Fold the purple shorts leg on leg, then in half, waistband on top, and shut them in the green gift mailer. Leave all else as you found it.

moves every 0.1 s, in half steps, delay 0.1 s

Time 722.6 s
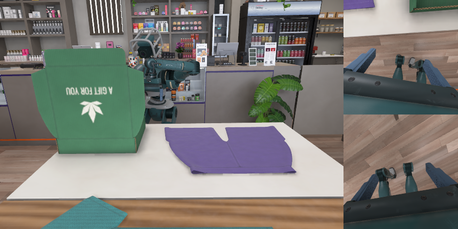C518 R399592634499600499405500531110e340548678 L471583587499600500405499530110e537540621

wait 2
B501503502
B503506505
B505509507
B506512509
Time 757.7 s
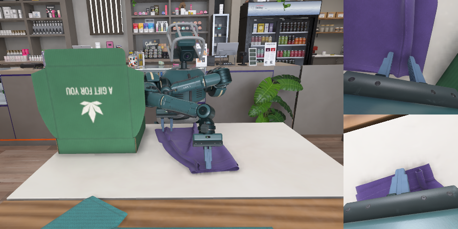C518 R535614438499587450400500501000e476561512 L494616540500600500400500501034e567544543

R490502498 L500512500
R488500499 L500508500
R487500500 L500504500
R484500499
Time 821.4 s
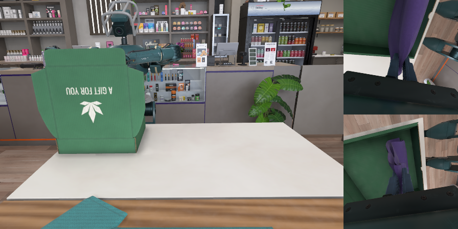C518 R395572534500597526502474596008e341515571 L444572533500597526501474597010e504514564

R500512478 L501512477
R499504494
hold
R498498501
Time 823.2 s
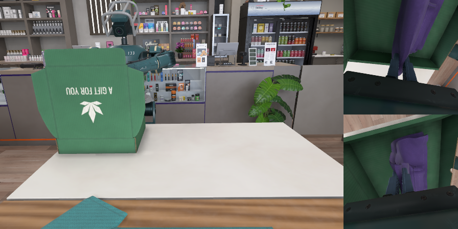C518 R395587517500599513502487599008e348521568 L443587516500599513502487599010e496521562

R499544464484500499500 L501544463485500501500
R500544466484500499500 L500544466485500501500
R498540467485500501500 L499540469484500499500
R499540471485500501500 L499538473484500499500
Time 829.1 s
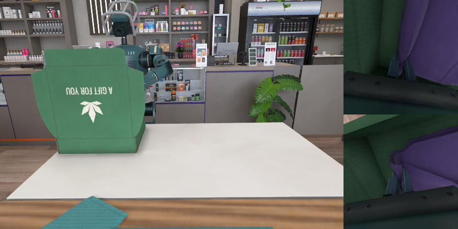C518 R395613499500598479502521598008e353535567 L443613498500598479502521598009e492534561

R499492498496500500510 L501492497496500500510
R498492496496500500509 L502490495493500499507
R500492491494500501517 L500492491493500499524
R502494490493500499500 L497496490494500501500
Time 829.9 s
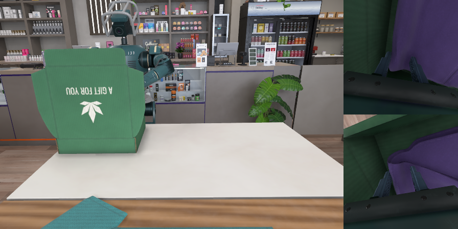C518 R395611496500596471502529596048e351533567 L443611496499596471502529596047e494532561

R501484502 L500484500
R499476503 L500476504
R500470504 L500470504
R499466507 L499466507
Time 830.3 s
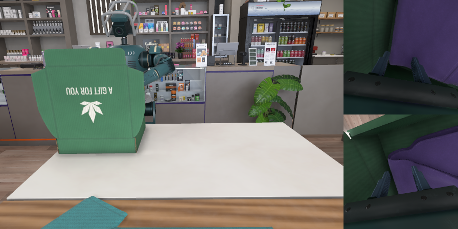C518 R394607496500595469502531595050e349530567 L443607495500595470502530595050e495530561

R500462509 L500462509
R500460509 L500460509
R500460509 L499460512e511470503
R500462513503500501500 L500462513
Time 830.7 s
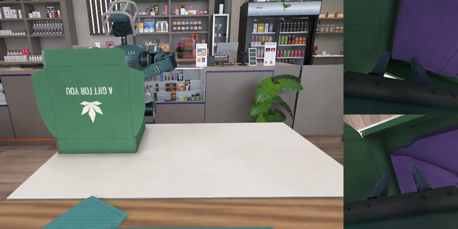C518 R394599498500595469502531595050e346525568 L443599497500595469502531595050e498525562

R500460518504500500500 L500462518503500501500
R500460522504500500500 L500462522504500500500
R501460527504500500500 L501460527506500499500
R501460531506500499500 L501458531506500499500
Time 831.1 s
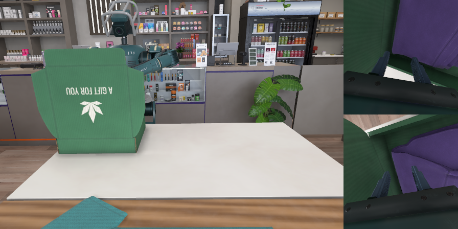C518 R394590502499596471502529596050e343520569 L443590501499596471502529596050e501520563

R502456533506500499500 L500456534504500500500
R502454538504500500500 L500456538504500500500
R500458538504500500500e484466513 L502458538504500500500e517468511
R499476523 L500474522
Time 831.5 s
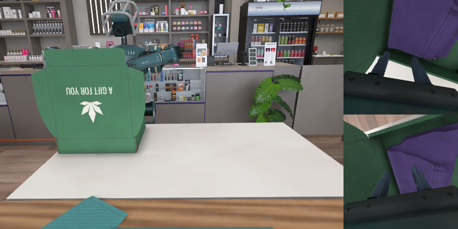C518 R395580510500597474502526597050e339514571 L443581509500597474502526597050e505514565

R499492507
hold
hold
hold
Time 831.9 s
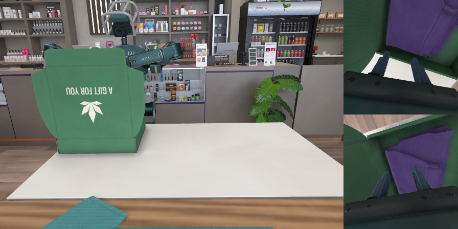C518 R395577513500597476502524597050e338511573 L443577512500597475502525597050e506511566

hold
R502502499 L500500500
hold
hold
hold
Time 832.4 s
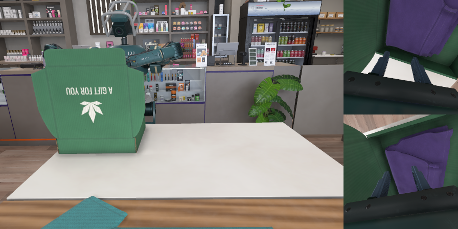C518 R395577513500597476502524597050e338511572 L443577512500597476502524597050e506511566

R475476504498498496503 L515476503498502505503
R452450507497496490504 L531450507497502511500
R443438507495496487500 L535440506496504514500
R446442506495496487500 L534444505498506513503
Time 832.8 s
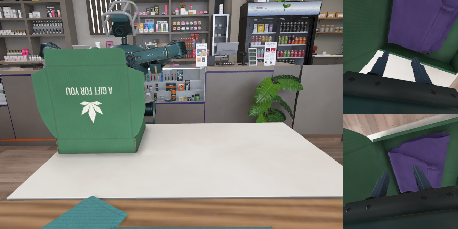C518 R388570514505596474501526597054e332509576 L448570513494596474502526596053e511510568

R449446502496496488500 L533444503498504513500
R452446503498494488504 L532446501498504513500
R452446503496494488500 L534446500498504513500e541488530
R453446500496496488500 L533446498496504514504
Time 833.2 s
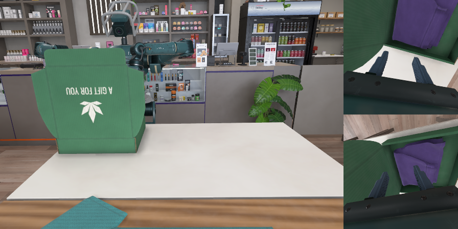C518 R377558514516595471500529596058e319507584 L455558513484595472503529596056e522508574

R459446499496496488500 L531448499496504514500
R461448498495496487500 L533448498498506513500
R461448495495496487500 L533448494498506513500
R459444490497496486503 L535444489496504514500
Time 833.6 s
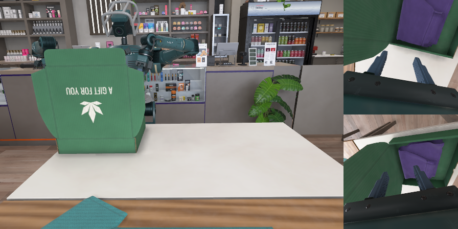C518 R368546514525591469500532595058e312507591 L463546513473592470503532595060e530507581

R459440483497496486500 L538442482496504514500
R463442477495496487500 L537442476496504514500
R467446472495494487500 L534444471496504514500e504492507
R470450468495494487500 L531448468494506514500e499492503
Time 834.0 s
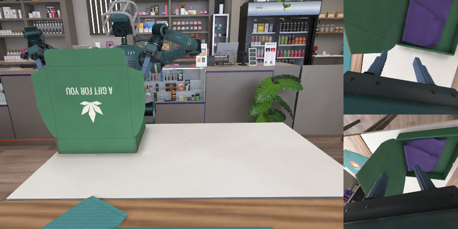C518 R359533510536587467500535594061e310507594 L471533509463587468503535594060e534507584

R477458465494496485500 L523460466494506514500e495500494
R486470465494496485500 L514470463496504514500e489504488
R491480462496496488500 L506480461498504513500e483500484
R495488460497496490500 L504488460497504511500
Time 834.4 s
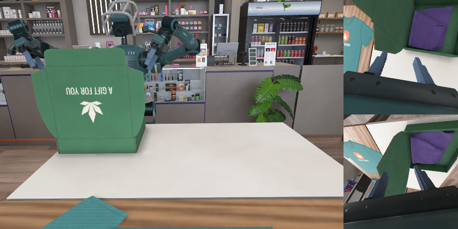C518 R355525503547581466501539592061e313506591 L475524501452581467503539592060e532506583

R499490455495498491500 L502490456496504509500
R499492451495498491500 L500492453497502511500
R499494446497496490500 L498494449497502511500
R501498450497498490500 L498494449497502508500
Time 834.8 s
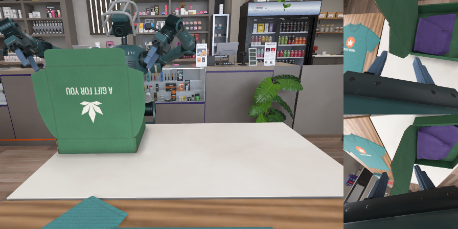C518 R354522493554577465501541591061e321506583 L475522491445576467502541591060e526507578

R502500470497500495500 L498498467498502505500
R497500490
hold
hold
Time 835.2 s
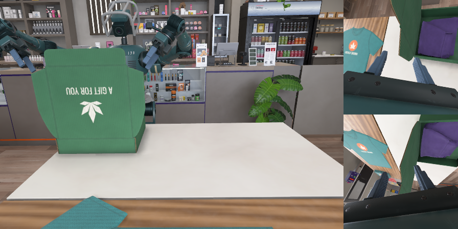C518 R354522487557574465501542591061e331506577 L475522485442574467502542591060e520507573

R499500498500500500500
hold
R508510494 L492510493
R522528482 L479526482
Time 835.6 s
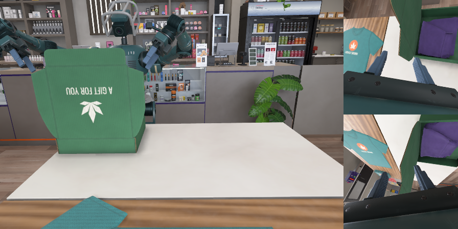C518 R354522487557574465501542591061e331506577 L475522485442574466501542591060e520507573

R532540474500500500497 L468540474500500500497
R533540476 L467540477
R529538482 L471536484
R527532488 L474532489
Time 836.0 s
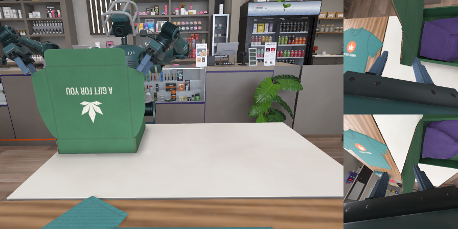C518 R361530482557574465501542591058e335509574 L468530480442574467502542591057e515510570

R522528491 L477528492
R518524495 L481524494e495502498
R514520497 L486518499
R508514498 L491512500
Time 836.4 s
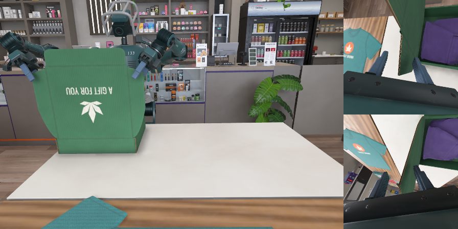C518 R366536480557574465501542591058e336513573 L464536479442574467501542591057e513513568

R505508504500500500491 L496510505500500500491
R502504512502500499500 L499508512502500499500
R500502522503500501489 L500504522502500499487
R501502531503500501500e453494527 L502502533503500501500
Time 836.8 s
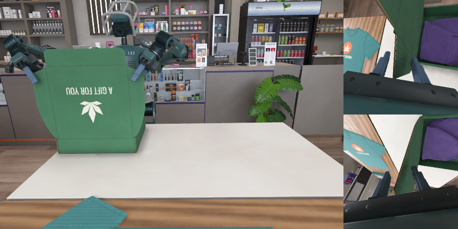C518 R367538482557575465501541591044e334514574 L463538480442575467502541591044e515513569

R500500538504500498493 L501502540504500500492
R499502541504500498500 L501502540
R500504538504500500493 L500504538504500500493
R501504536504500500500 L501506536504500500500
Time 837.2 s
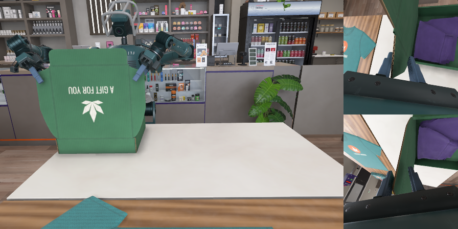C518 R367539491557575467502539592030e323514580 L463539489442575469501539592029e523513573

R502506533504500500492 L502506533504500500493
R501508531504500500500 L501508531504500500500
R500506530504500500495 L500508530504502500494
R501506527504498500500 L501508527504502500500
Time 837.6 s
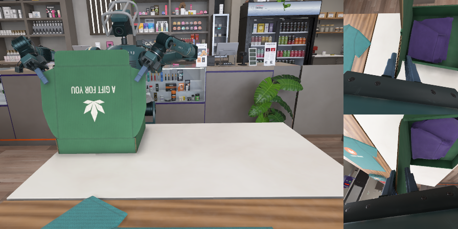C518 R367540498557576469502536593015e317514585 L463540496442576471501536593016e528514577

R500506522504498500495 L501508524504500500495
R500506521506500499500 L500508521504500500500
R499506516504500500500 L501506515504500500500
hold
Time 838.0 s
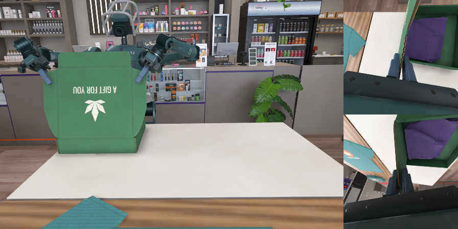C518 R367541503557577472502533594009e313515588 L463541501442577474502533594009e531515579

hold
hold
R502500504500514496500 L497502504500486504500
R501500506500526491500 L497502508500474509500
R500500509499530489500 L498500510499470512500e527498526
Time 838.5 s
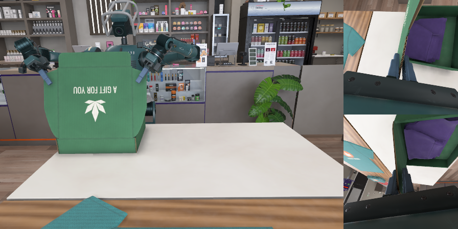C518 R367542503557577470506532594009e312515589 L463542502443577472497532595009e533515581

R502502508499532489500 L499500507499470512500e526494527
R502502508501532488500 L499502507501470511500
R504502507501530488497 L497502508501468511500
R503502505499530489508 L497504506498468510500
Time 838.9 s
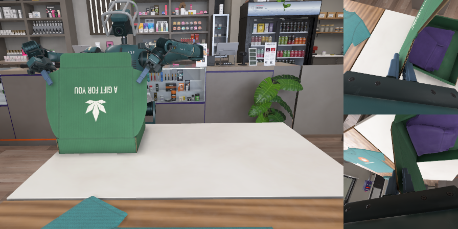C518 R367542505554572457531531590010e306515596 L463542504444572459473531591009e538515586

R502500504499532489500 L495504507498468510500
R505500506499532489500 L496504505501468511500
R507500505499534489500 L494502505501468511500
R507500505499532489500 L494502505498468510500e501488506
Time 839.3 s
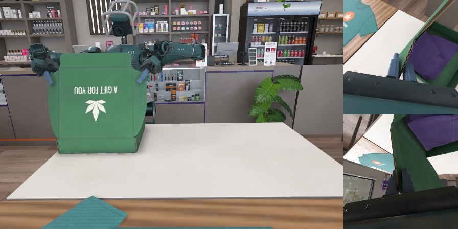C518 R367543507548568445553527580009e303515600 L463543505450568446449527582010e541514590

R507500505499532489500e497484511 L491502505498468510500e500488504
R509500504499532489500 L491502505499468512500e497492499
R509500504500532491500 L491502505499468512500
R509500504500532491500 L491502505498468510500
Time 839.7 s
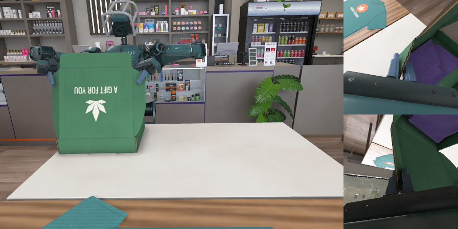C518 R369544508539564434573522565009e301512603 L461543506459564435430522567009e541512591

R511500503499532489500 L491502505500468509500
R511500503499532489500 L489502506500468509500
R510500502500532491500 L488500504498468510500
R510500502500532491500 L490500503499468512500
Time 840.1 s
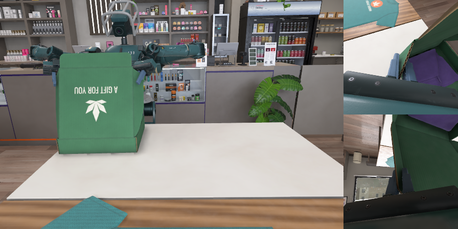C518 R370544509528561426588516546009e302511602 L460544507470562427414516549009e540512589

R510500502499532489500 L490500503499468512500
R510500502499532489500 L490500503500468509500e474488475
R510500502500532491500e523488474 L489500501500468509500
R512500501502532490500 L489500501498468510500
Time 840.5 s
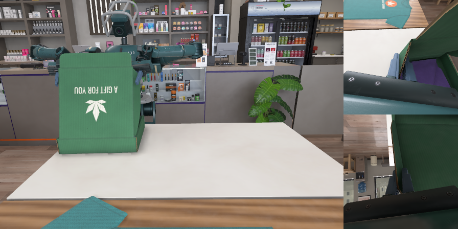C518 R372544509514559421597508523009e305511599 L459544508483560421404508527009e535511585

R512500501502532490500 L489500501498468510500
R511500499500532491500 L489500501500468509500
R511500499500532491500 L489500501501468511500
R511500499500534491500 L488500499501468511500
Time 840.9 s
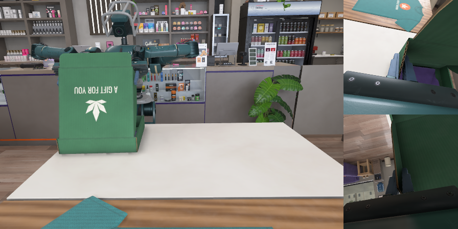C518 R373544510500559419600500500008e310509593 L457544508497558419400500503009e529510579

R511500499500534491500 L488500499500468509500
R508500498502532490500 L488500499500468509500e457490473
R508502498502532490500 L487498498501468511500e456490476
R510502497500532491500 L487498498501468511500e457494478
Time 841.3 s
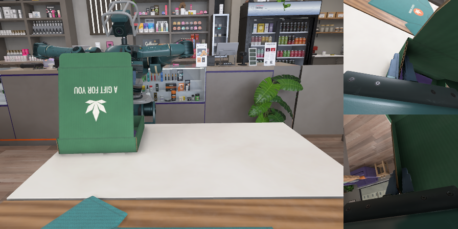C518 R375544509485559421597492476008e317508586 L455544508513559420403492479009e521509573

R510502497500530491500 L488500499500472509500
R506500499502518495500 L491500500499482507500
hold
R501500502500502500500
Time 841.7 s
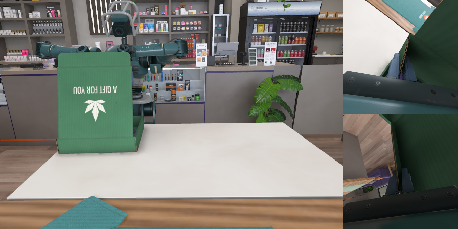C518 R377544509475561425589485458008e323508582 L454544508524560424409485460009e513508569

hold
R502500499
L497500499501502497500
L497498499504506495500
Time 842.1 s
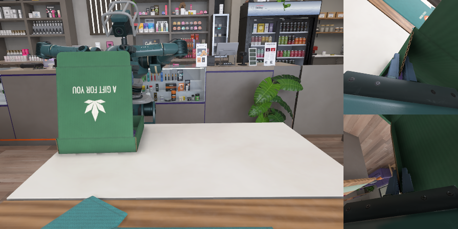C518 R377544509474561425589485457008e323508581 L454544508524560424410485460009e513508569

L497498499506512495500
L497498499506514495500
L497498499506514495497
L500498500504512495500
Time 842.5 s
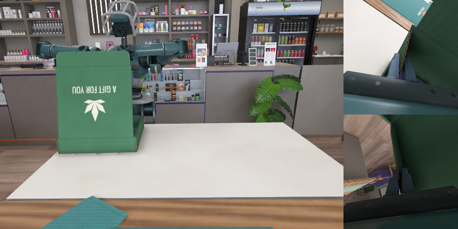C518 R377544509474561425589485457008e323508581 L453544508520562424406489466009e515508570

L498500501501510497500
L496500502499506498497
hold
hold
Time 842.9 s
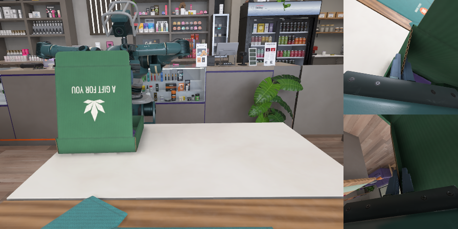C518 R377544509474561425589485457008e323508581 L454543508517563424404492472003e517508571

L497500499500500500507
hold
hold
hold
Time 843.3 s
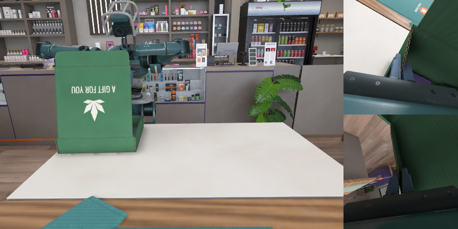C518 R377544509474561425589485457008e323508581 L454543507517563424404492472003e516508571

hold
R497500499504492503505 L499500503500504500500
R493498499507482505500e482490516 L499500503499508498500
R492496497507478505500 L500502504499508498500
R492496497507478505500 L500502504499508498500
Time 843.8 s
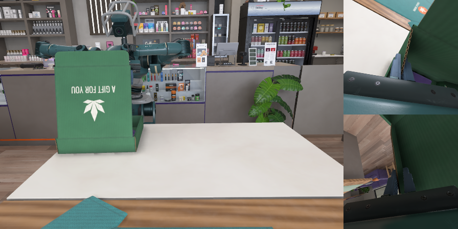C518 R376544509479563425593488465014e321507583 L454543508514563423403493476003e518508572

R493498499507480505500 L502502504498510496500
R492496497505480504500 L502502504498510496500
R493496499506480503500 L502502504497508499500
R492498497507480505500 L501502502497508499500
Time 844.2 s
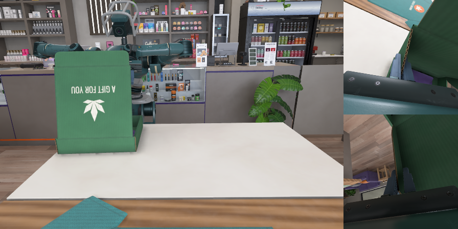C518 R374543509488565425598493479013e317507587 L454544509510562422402495483003e520509573

R492498497507480505500 L501502502499508498500
R493498499506480503500 L501504502499508498500
R496498500504488503500 L501504502
L500502500498502501500
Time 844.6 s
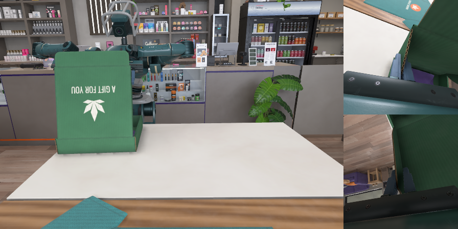C518 R372543508497569428600497493013e313508590 L455544509507561421401496489003e523509575

L500502500
hold
hold
R501502497 L500502496 B499500500
R502502495 L501502493 B498499500
